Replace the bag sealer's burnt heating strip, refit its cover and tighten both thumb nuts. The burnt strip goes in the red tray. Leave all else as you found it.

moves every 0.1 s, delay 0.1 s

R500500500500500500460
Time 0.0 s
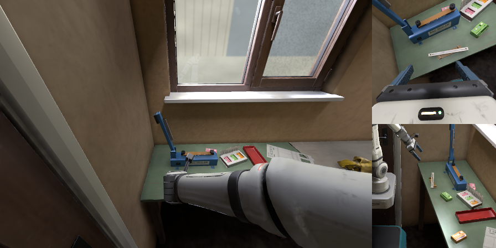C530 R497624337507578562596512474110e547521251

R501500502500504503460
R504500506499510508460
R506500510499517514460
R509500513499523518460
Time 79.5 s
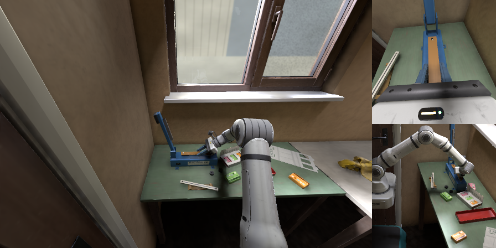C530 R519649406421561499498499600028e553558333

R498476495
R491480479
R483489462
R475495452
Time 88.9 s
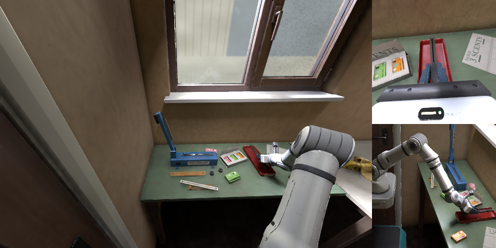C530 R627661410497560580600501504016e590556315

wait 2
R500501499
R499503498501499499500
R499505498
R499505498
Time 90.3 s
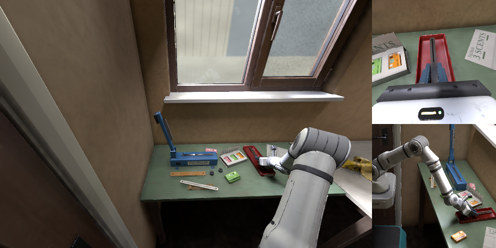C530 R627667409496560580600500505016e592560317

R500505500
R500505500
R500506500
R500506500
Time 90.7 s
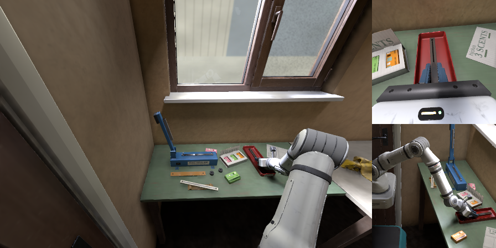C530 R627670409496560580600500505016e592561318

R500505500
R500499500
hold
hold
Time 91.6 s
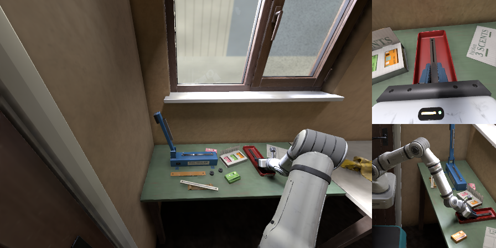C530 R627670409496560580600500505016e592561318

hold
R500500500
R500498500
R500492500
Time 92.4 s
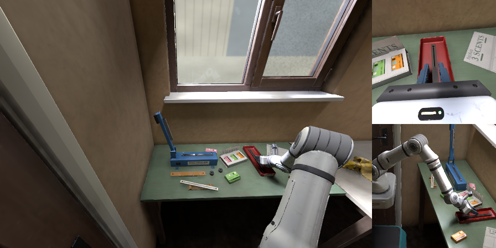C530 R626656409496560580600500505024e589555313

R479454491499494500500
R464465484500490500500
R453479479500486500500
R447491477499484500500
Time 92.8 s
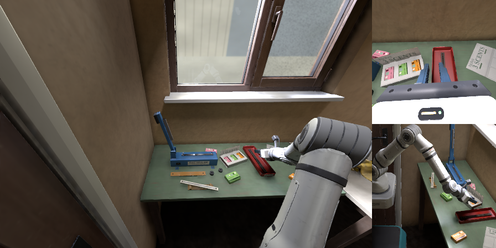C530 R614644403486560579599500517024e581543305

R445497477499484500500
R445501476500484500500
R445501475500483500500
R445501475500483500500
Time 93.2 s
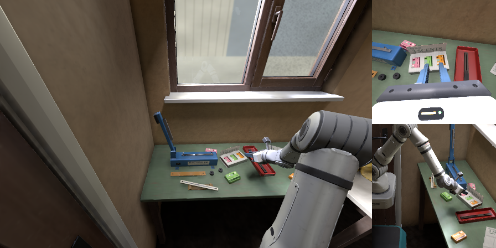C530 R589643393468561573591500541024e574538301

R444500475499483500500
R444500475499484500500
R445500475500484500500
R445500474500484500500
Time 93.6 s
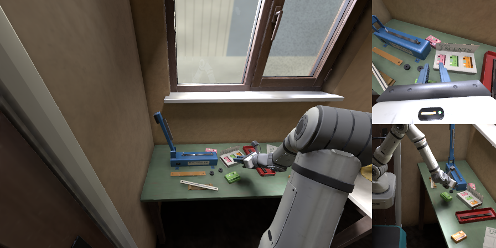C530 R570643384455561565582499558024e567534297

R445501474499483500500
R445500474499483500500
R446500475500483500500
R446500475500484500500
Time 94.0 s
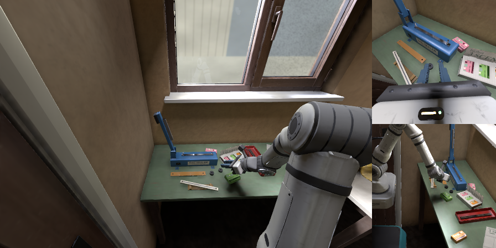C530 R548644374442562552566499575024e559531295

R447500474500484500500
R448502474499483500500
R452508476499483500500
R458517479500482500500
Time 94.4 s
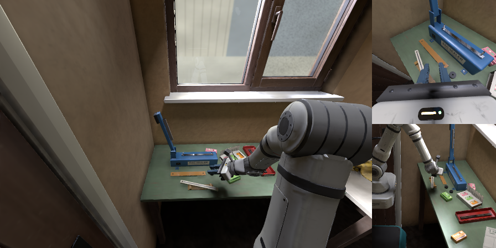C530 R527645364432563537548500588024e553529294

R469527483500482500500
R482534489500483500500
R491533494500486500500
R497525497500491500500
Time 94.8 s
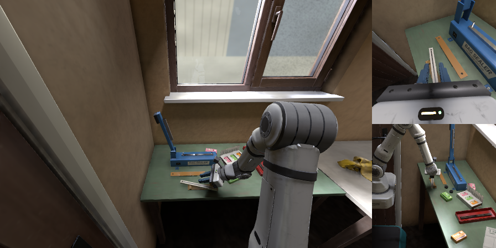C530 R517658358425563519525500597024e553536307

R499514499500495500500
hold
hold
hold
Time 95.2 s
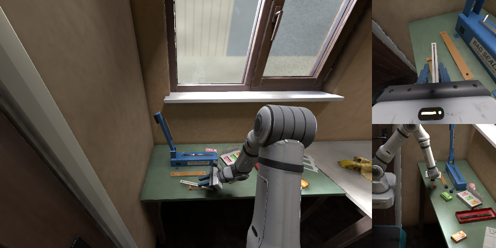C530 R517661358424563517522500598024e554539311

hold
R501504500500500500505
R500507500
R500512501499501499500
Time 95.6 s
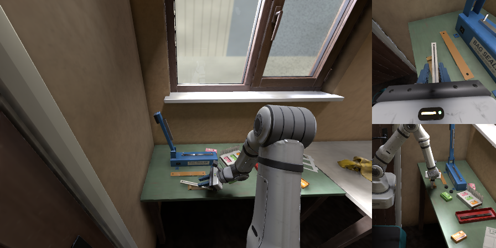C530 R518662358424563517522500598029e554539312

R500514501
R500513501500501498500
R501510501
R500505500500501499500
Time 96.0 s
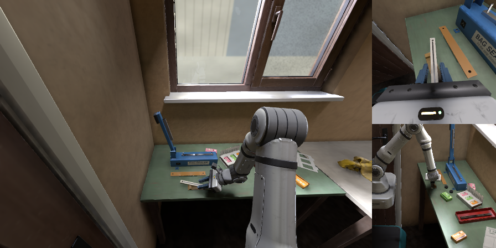C530 R518667358426564518523500597029e554542316

R500502500
hold
hold
R500500500500500500483
hold
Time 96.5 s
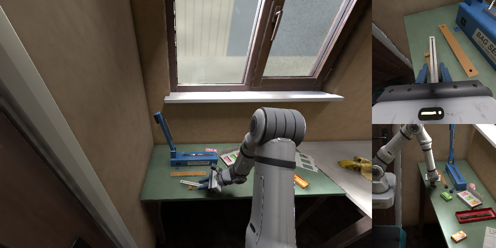C530 R518668358426565518524500597029e554542316

hold
hold
hold
hold
R500497500500500500495
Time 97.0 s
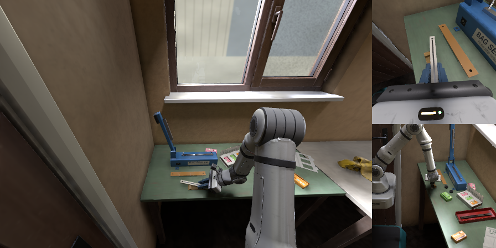C530 R518668359426565518524500597016e554542316

R500492499
R500482499500499500500
R500471499500498500500
R500459500500498500500
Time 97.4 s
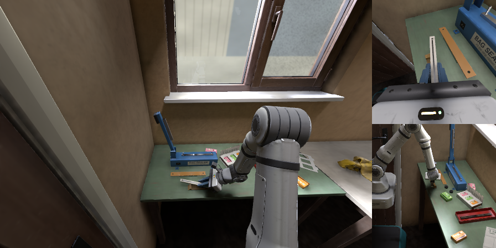C530 R518661358426565517523500597016e553538311

R500451500500498500500
R500452509500496500500
R501461525500494500500
R501475540499493501500
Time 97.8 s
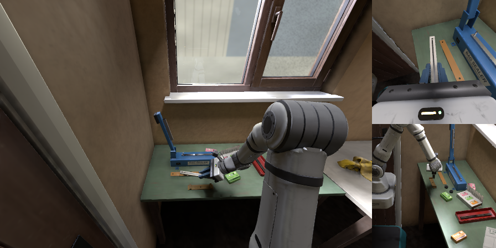C530 R518642365425565513516500599016e550531299

R501489549499493501500
R501497552500494501500
R501500554501494500500
R502500553501494500500
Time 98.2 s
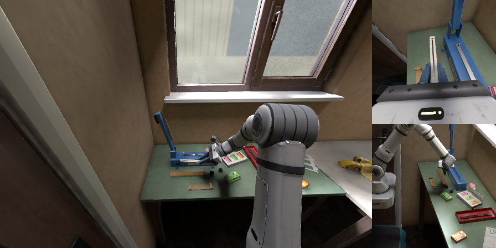C530 R518640383424564506508500600016e551539312

R502500553500493500500
R502503549500494500500
R501507541500495500500
R500511527501497501500
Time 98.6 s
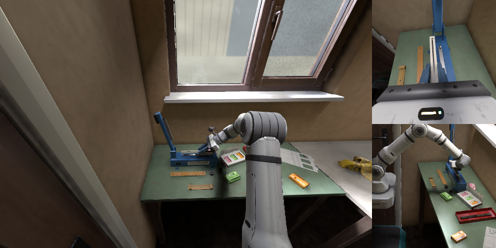C530 R519642403424565499499501600016e552551327

R500513513
R500510504
R500504500500500500500
hold
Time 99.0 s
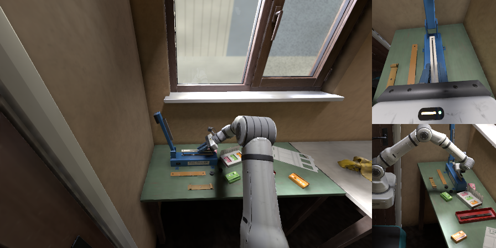C530 R519646406423564498498500600016e553556331

hold
R500500500
R500502500500500499500
R499503500
R499504500
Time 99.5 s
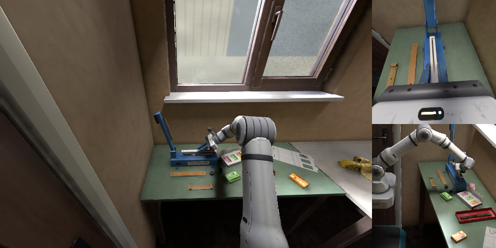C530 R519646406424565498498500600016e552556331

R499505500
R500506500
R500505499
R500505499
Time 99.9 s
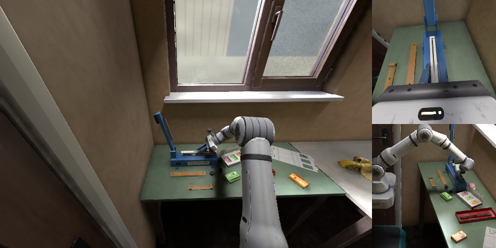C530 R519649406424565498498500600016e552557332

R500505500
R500505500
R500505500
R500505500
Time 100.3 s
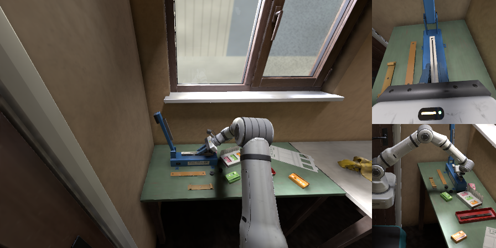C530 R519651406424565498498500600016e552558333

R500505500
R500505500
R500504499
hold
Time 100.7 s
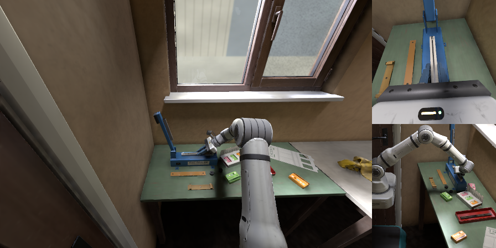C530 R518653406423564498498500600016e553559334

hold
R500501500
hold
R500501500500500499528
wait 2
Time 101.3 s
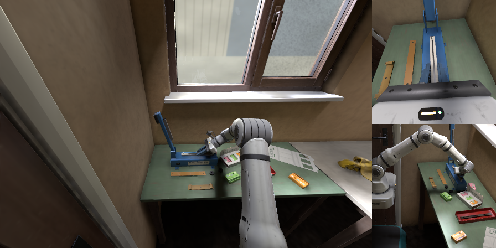C530 R519653406424565498498500600026e553559334

hold
hold
hold
R500497500
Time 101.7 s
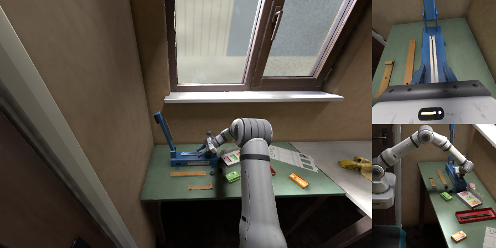C530 R519653406424565498498500600044e552559334

R500492500
R499483498
R498473496
R491472486
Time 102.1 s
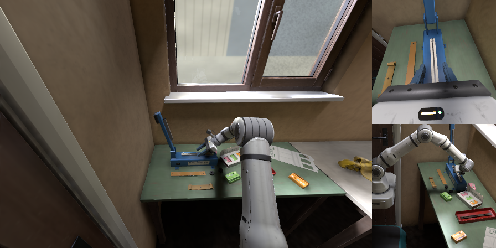C530 R518645405424565498498500600044e552555331

R482481470500500501500
R474492458500500502500
R472498453
R474505457
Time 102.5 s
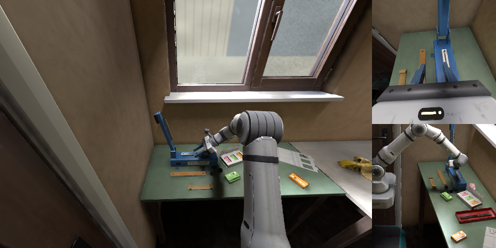C530 R509642391423564499498500600044e547545321

R478515464500500501500
R485526475
R492534487
R498536496
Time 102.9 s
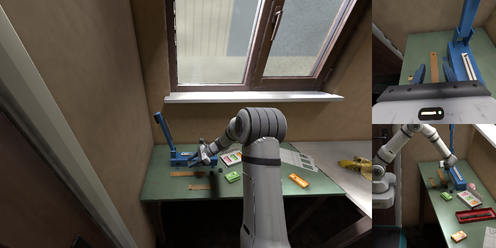C530 R503651380422563499498500600044e545544320

R500536500
R500531501
R500522500
R500513500500500500500
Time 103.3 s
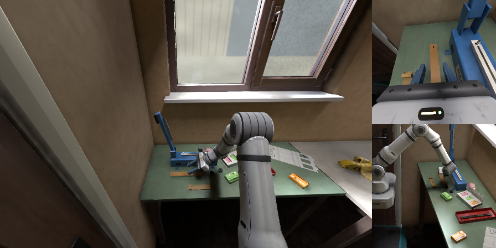C530 R503664380422563498498500600044e545550327

hold
hold
hold
hold
R500503500500500500497
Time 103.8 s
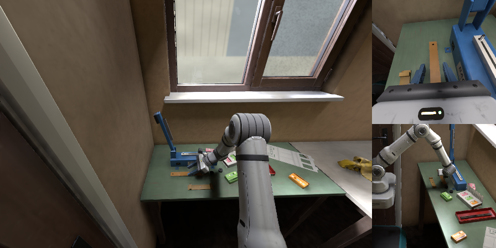C530 R503665380422563498498500600044e545551328

R500506500
R500510500
R500512500500500501500
R500511500
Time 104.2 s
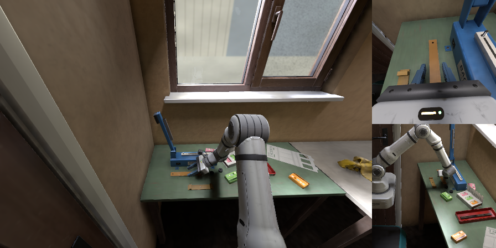C530 R503668380422563498498500600041e545554330

R500509500
hold
hold
hold
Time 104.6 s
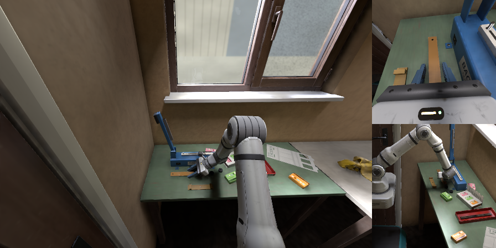C530 R503671380422562498498500600041e546555331

R500500500500500500483
hold
hold
hold
hold
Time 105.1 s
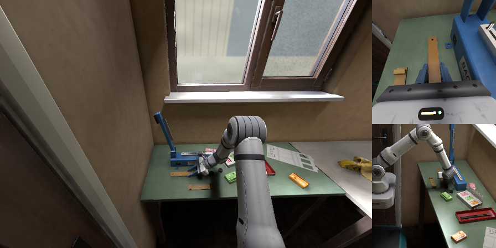C530 R503671380422562498498500600028e546555331

hold
R500499500500500500495
R500494500
R500487500
R500475499
R500465499500499500500
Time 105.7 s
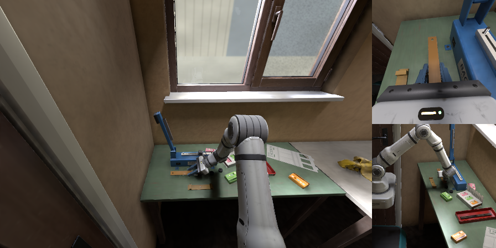C530 R503666380422562498498500600028e545552329

R500454499
R501448501
R506449507
R513456515
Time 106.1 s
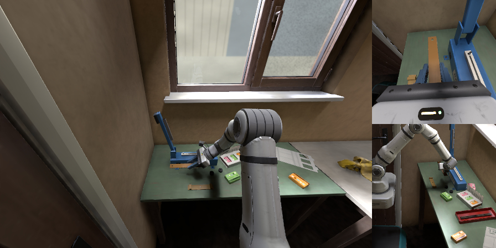C530 R503647381422563498497500600028e545543318

R523472528
R530488538
R530499546
R525502546
